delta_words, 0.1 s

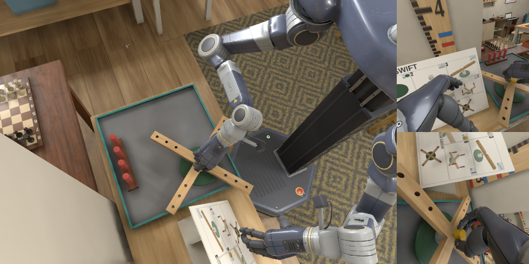R 49 883 274, -37 91 19, -48 -1 -88, 20, tips 16 27 124, 24 61 125, 6 63 125, -10 43 56, -22 42 51. L 208 776 60, -19 88 43, 91 0 41, 96, tips 15 12 123, 21 -106 124, 4 -106 125, -13 -107 122, -28 -104 102. Base. Camera 985, 4 92 39, 100 -4 0

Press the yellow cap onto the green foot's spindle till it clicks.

R down 1 away 1 tipaway 0 close 15t503523492i498488496m500489495r500500500l501499500 L right 0 B500500500
